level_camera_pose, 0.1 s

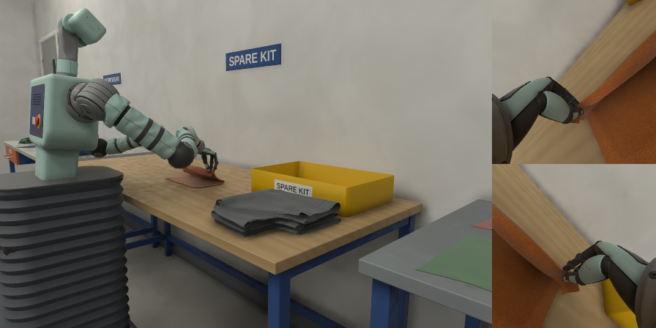R -154 276 1562, 14 98 12, 76 -19 62, 0, tips 13 30 106, 21 42 106, 2 42 107. L -305 275 1727, 15 98 12, -76 20 -62, 1, tips 13 -34 103, 14 -48 104, 3 -48 104. Base. Camera 349, 0 16 99, 100 0 0
R461569640514598512576481562000t500500500i500500500m500500500 L424569682515598512424520438001t500500500i500500500m500500500 B500500500

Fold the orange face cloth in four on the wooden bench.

R459571638516598513576479562000t501521492i495490495m502492496 L421571680517598514425522438000t504478490i502516493m501506497
